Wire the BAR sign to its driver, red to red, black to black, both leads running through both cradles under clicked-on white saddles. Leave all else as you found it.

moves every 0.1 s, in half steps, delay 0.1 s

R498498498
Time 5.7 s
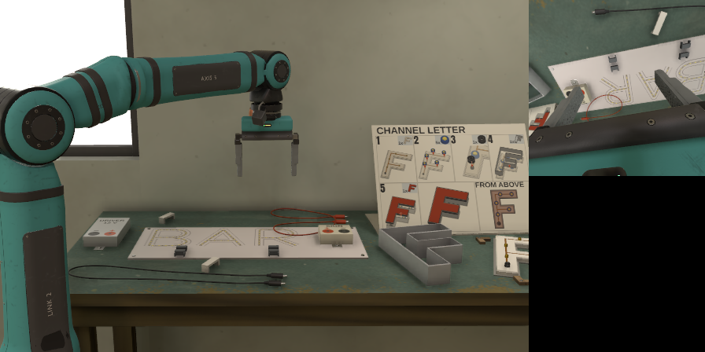C515 R498593589500600500400500496110

E510508
E535527
E569554
E600579
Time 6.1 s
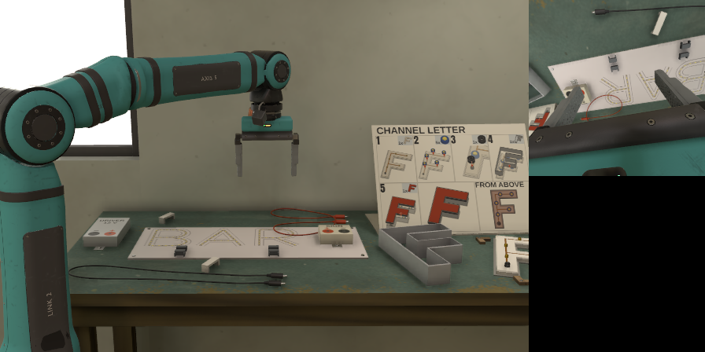C515 R498593589500600500400500496110

E619594
E619594
E601579
E567553
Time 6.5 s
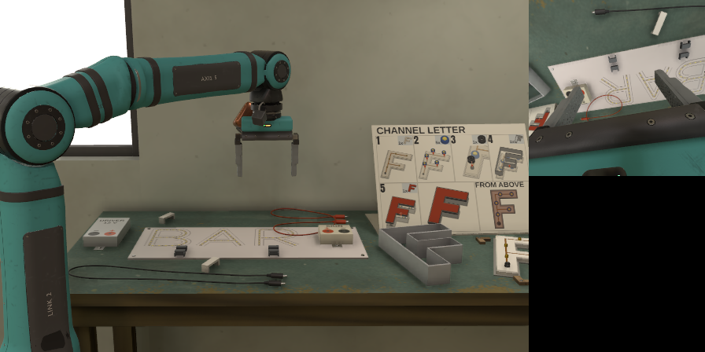C515 R498593589500600500400500496110

hold
hold
hold
hold
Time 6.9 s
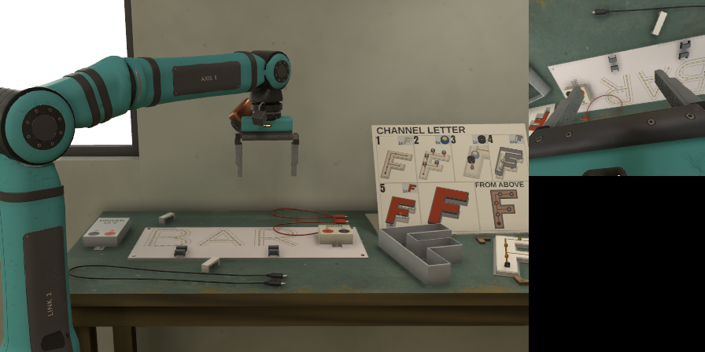C515 R498593589500600500400500496110

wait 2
R509504512502500500460
R523512533504500500460
R545526566508498500460
R563536589510498501460
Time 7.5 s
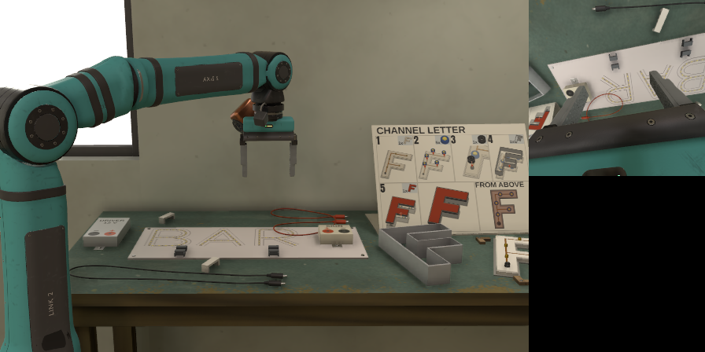C515 R501594592500600501400500496074

R577544609512498499460
R584548618512498499475
R585548620514498500500
R585548620514496500500
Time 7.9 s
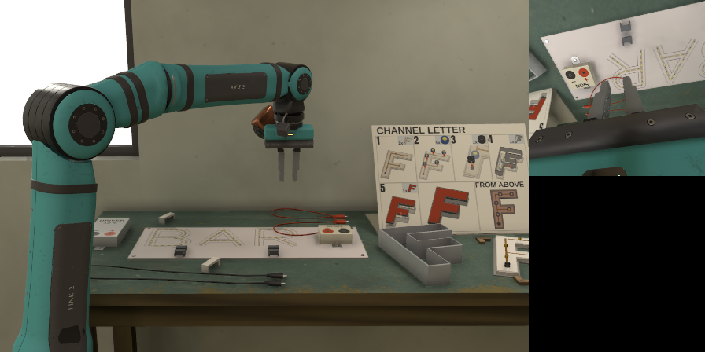C515 R515602612499600508400500494021

R584548621514496500500
R585550622514496501500
R582558620515498499500
R575566613515498499500
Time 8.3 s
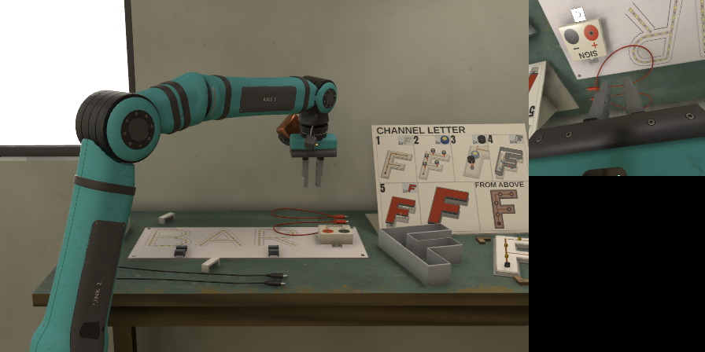C515 R530612634498599516400499492021

R563578604515498500500
R552586591515498500500
R538578571511498499500
R524558547509498499500
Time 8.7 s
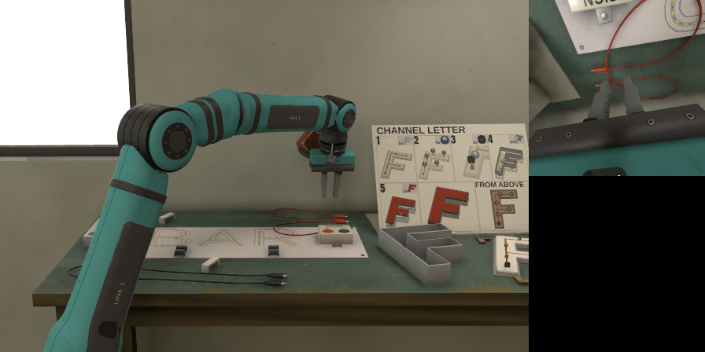C515 R542626652498597523400500491021

R510528525
hold
R500498500
hold
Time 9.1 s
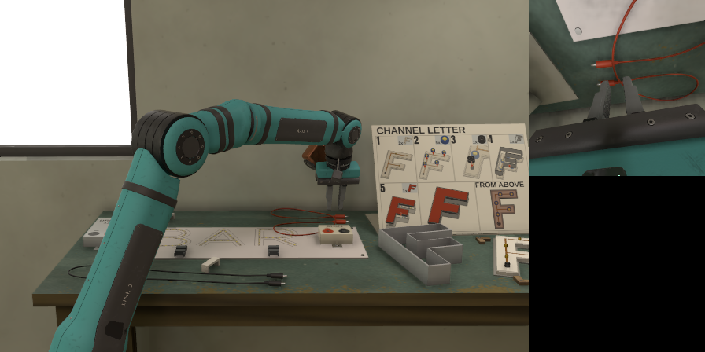C515 R544632657498597526400500490021

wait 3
R497494497
hold
R497494497
hold
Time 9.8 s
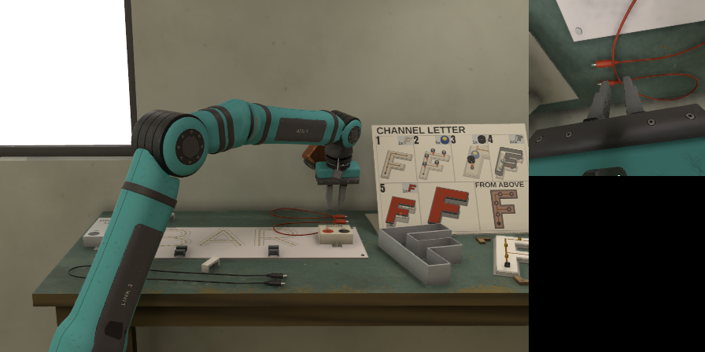C515 R544632657498597526400500490021

hold
R498502499500496500500
R497510501500494500500
R498524504500490500500
R500532506500488500500
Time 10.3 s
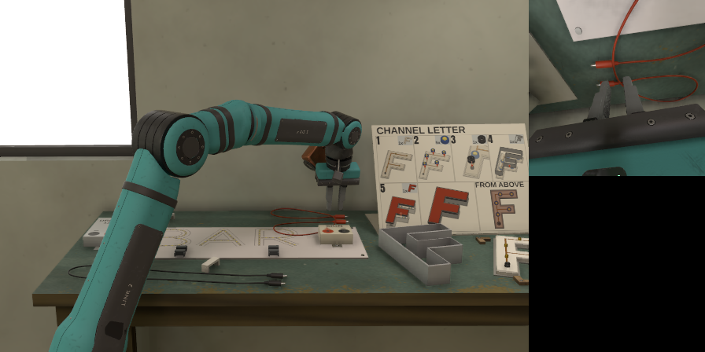C515 R544634657497597526401500487021

R499534508499488502500
R497528505
R496520505
R497510501
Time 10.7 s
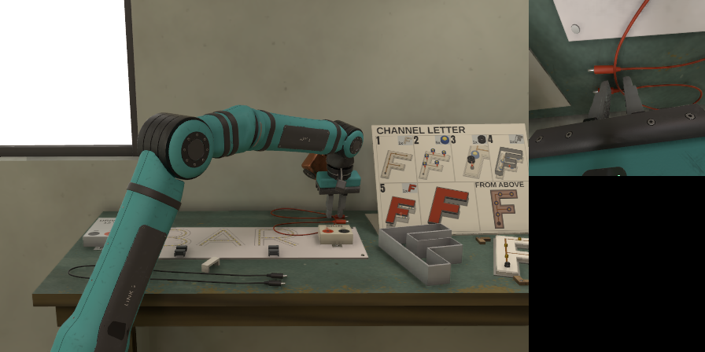C515 R544640659495597525402499482021

hold
hold
R498496499501500498479
hold
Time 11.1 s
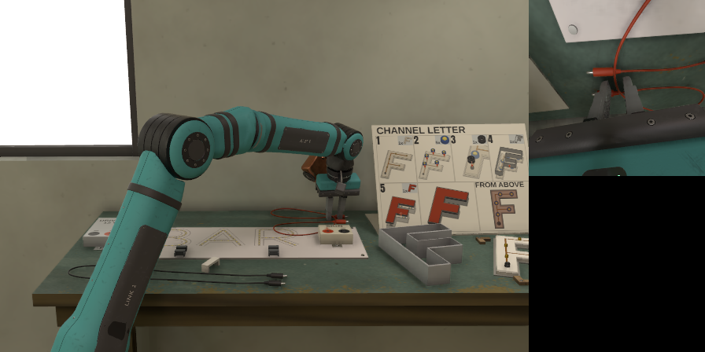C515 R544641659495597525402499482008

hold
hold
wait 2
R496484498
R493468496500498500500
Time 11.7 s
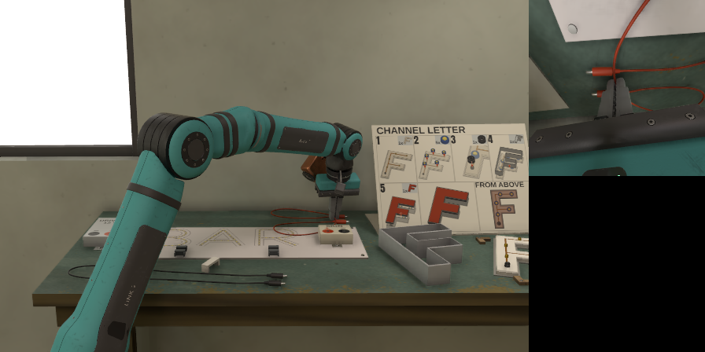C515 R544641659495597525402500482002

R485442495500496500500
R475422492
R455408488500496500500
R435402482500494500500
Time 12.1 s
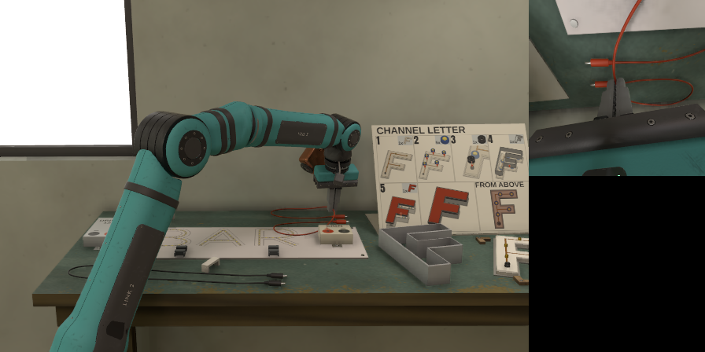C515 R541631658495597525402500480002

R413402477500494500500
R396404473500494500500
R384410470500494500500
R380418469500494500500
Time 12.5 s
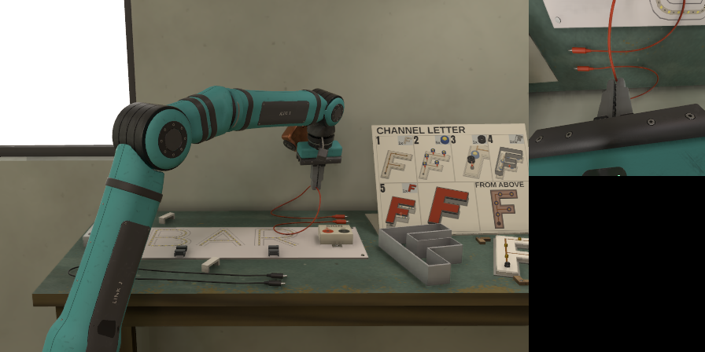C515 R526614655494597525403500477002

R374436467501494503500
R369454467501494503500
R362474466
R358488464500494500500
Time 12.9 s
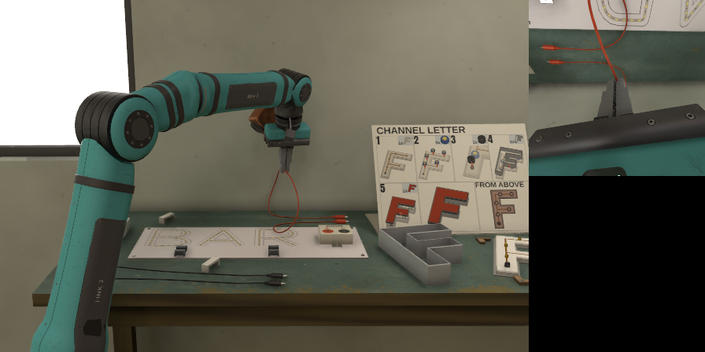C515 R503604649493597525404500473002

R358504463500494500500
R362520464500494500500
R367542466499494502500
R372560468499494502500
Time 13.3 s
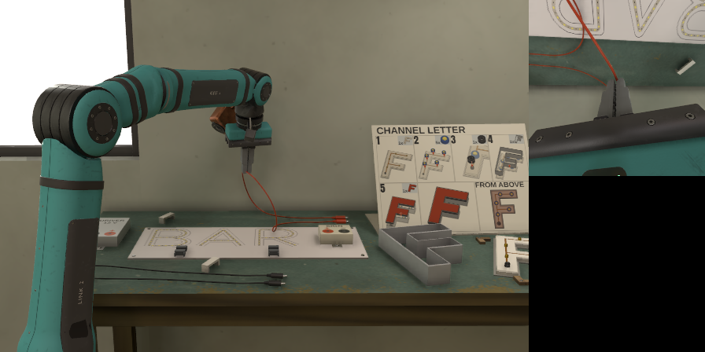C515 R478606643493597525405501470002

R379574469
R381580469502494501500
R387580470502494501500
R396576474502494501500
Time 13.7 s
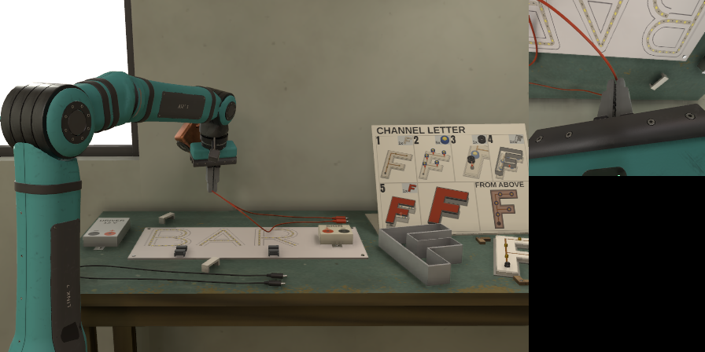C515 R457619638492597525406500467002

R412570478500494500500
R427566481
R440560483499494502500
R451554485
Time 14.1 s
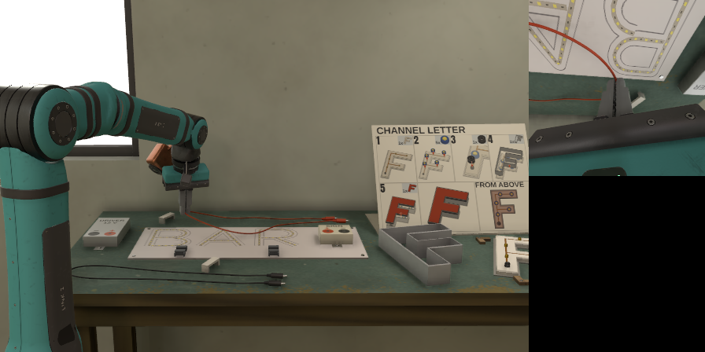C515 R442632634491597524407500464002

R461540488
R473526492502498501500
R487512494
R492504497500498500500
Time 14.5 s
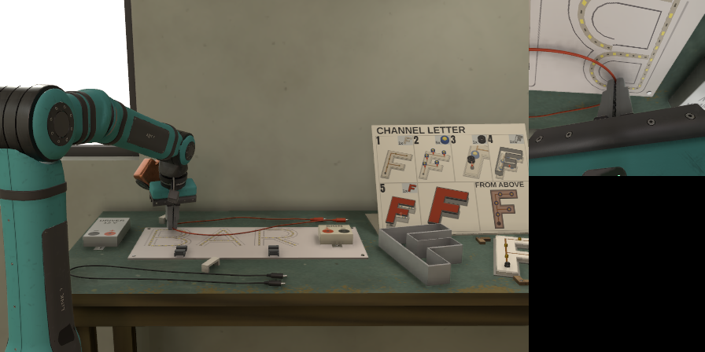C515 R435640633490597524407500462002

hold
R498498499
hold
hold
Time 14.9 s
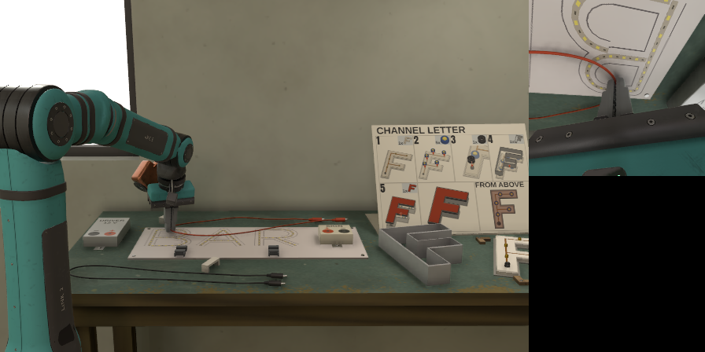C515 R435640633490597524408500462002

R506498499500500500528
R509498502
hold
hold
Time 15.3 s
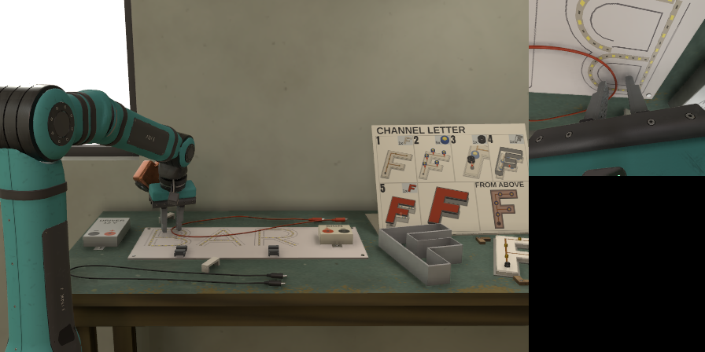C515 R436640633490597524408499462030

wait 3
R501484498
R508468499500498500500
R530444504495490496500
R554430510489482494500
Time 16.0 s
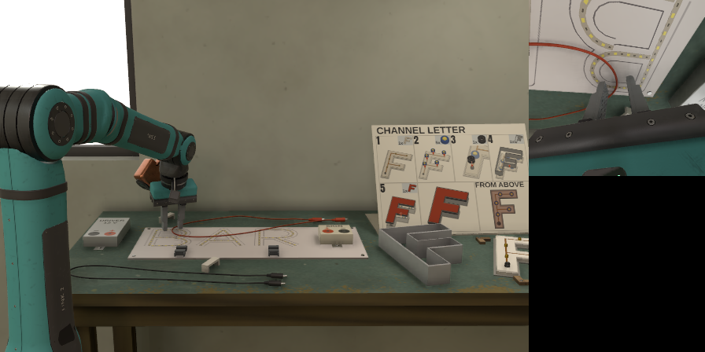C515 R437637633490597523408499461030

R587432520482470490500
R614442526478462486500
R635460530475456483500
R645474531475454480500
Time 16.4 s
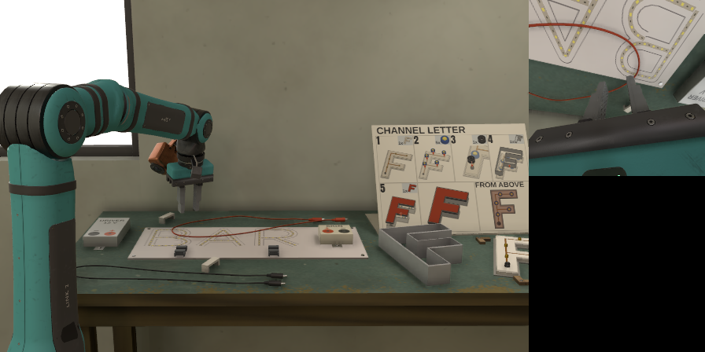C515 R453626637493599511417500444030

R650484530475454477500
R652488531477452475496
R653488531479452473500
R654488533481452471500
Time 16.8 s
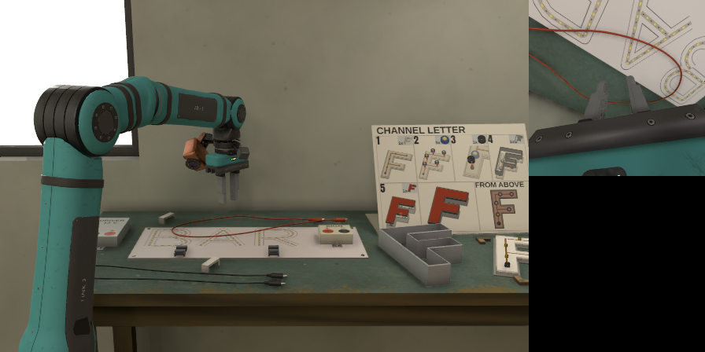C515 R479623643504600496436500423026

R652488532483454470500
R651490531483454469500
R652490533487452469500
R652490532489452468500
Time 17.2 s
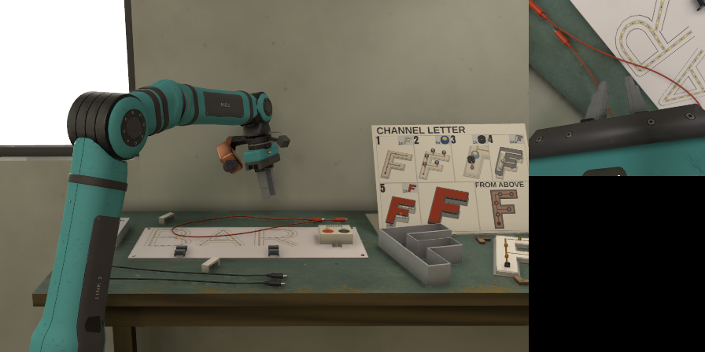C515 R506621649523597490461500408026

R649498533493452465500
R643508531495452466500
R628532529497454465500
R612552524499458469500
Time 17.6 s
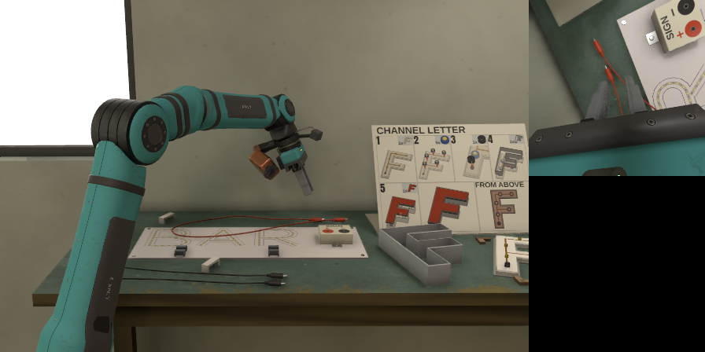C515 R533622655543590495489500401026

R583556517500466474500
R555544512501474481500
R528526505
R511510503502492495500
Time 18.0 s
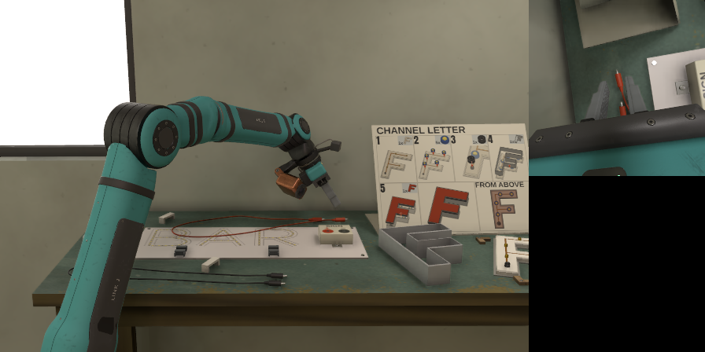C515 R547631658555583505509500400026

hold
hold
hold
R496506497
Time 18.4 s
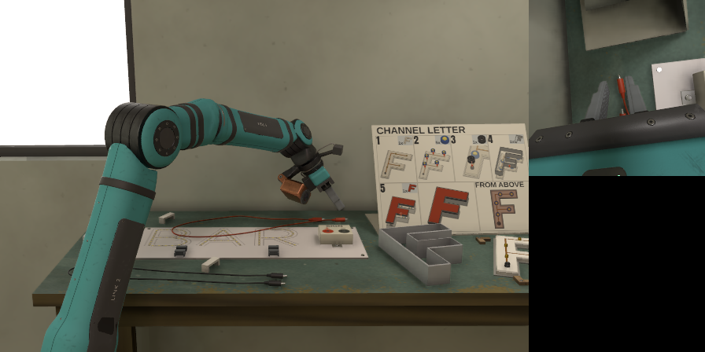C515 R548632658556582506511500401026

R498514496
R497526495499502498500
R499532494
R497534495
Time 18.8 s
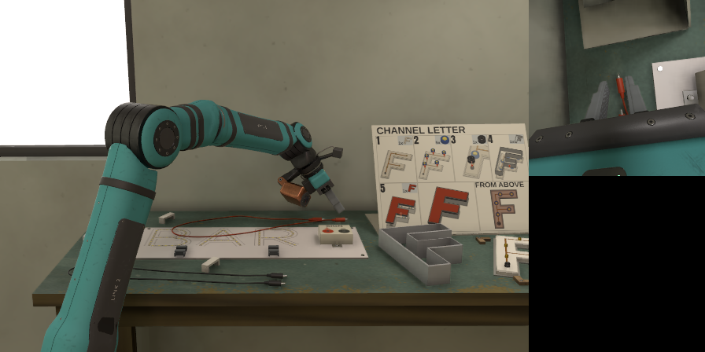C515 R548635658557582506510500401026

R497528495502500499500
R498518496
R498510496
hold
